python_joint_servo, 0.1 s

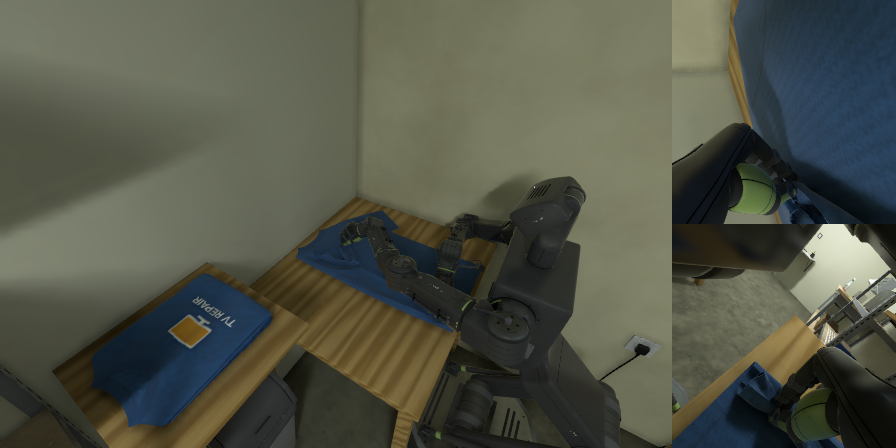R joints 53 35 -72 138 70 -59 -9, 221 34 826, 0 21 -98, -21 96 21, 0, tips 15 36 125, 21 50 126, 6 52 127, -13 47 121, -27 49 109. L joints 83 -14 -94 34 58 -44 -27, 691 -108 825, 60 37 -71, -33 92 20, 0, tips 14 -41 125, 21 -51 126, 3 -49 126, -12 -47 122, -28 -49 109. Torso joints 314. Base. Camera 106 793 1745, 46 -65 -60, -83 -56 -2
right.servo_j([0.925, 0.610, -1.264, 2.412, 1.216, -1.032, -0.156])
right.gripper.move(0.000)
right.move_thumb(0.015, 0.036, 0.125)
right.move_index(0.021, 0.050, 0.126)
right.move_middle(0.006, 0.052, 0.127)
right.move_ring(-0.013, 0.047, 0.121)
right.move_little(-0.027, 0.049, 0.109)
left.servo_j([1.441, -0.241, -1.633, 0.598, 1.016, -0.759, -0.475])
left.gripper.move(0.000)
left.move_thumb(0.014, -0.041, 0.125)
left.move_index(0.021, -0.051, 0.126)
left.move_middle(0.003, -0.049, 0.126)
left.move_ring(-0.012, -0.047, 0.122)
left.move_little(-0.028, -0.049, 0.109)
torso.move(0.314)
base.move(0.000, 0.000, 0.000)

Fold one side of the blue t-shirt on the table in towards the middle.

right.servo_j([0.924, 0.605, -1.267, 2.409, 1.211, -1.032, -0.154])
right.move_thumb(0.019, 0.070, 0.110)
right.move_index(0.019, 0.030, 0.117)
right.move_middle(0.005, 0.041, 0.121)
right.move_ring(-0.013, 0.048, 0.121)
left.servo_j([1.443, -0.229, -1.633, 0.616, 1.012, -0.762, -0.468])
left.move_thumb(0.019, -0.071, 0.109)
left.move_index(0.019, -0.032, 0.117)
left.move_middle(0.005, -0.039, 0.121)
